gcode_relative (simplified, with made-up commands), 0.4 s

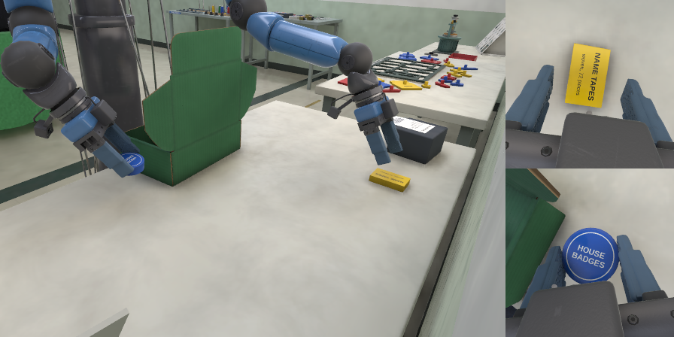R 417 -161 92, 24 53 -81, 83 -54 -11, 55. L 673 348 72, 52 12 -85, 23 -97 0, 72. Base. Camera 1044 -367 408, -68 57 -47, 62 78 4

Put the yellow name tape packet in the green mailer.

T1 G91 G1 X0.0 Y0.0 Z0.0 A0.0 B0.0 C0.0 S47.4
T2 G91 G1 X9.1 Y1.6 Z-43.1 A-0.1 B0.1 C0.5 S61.4
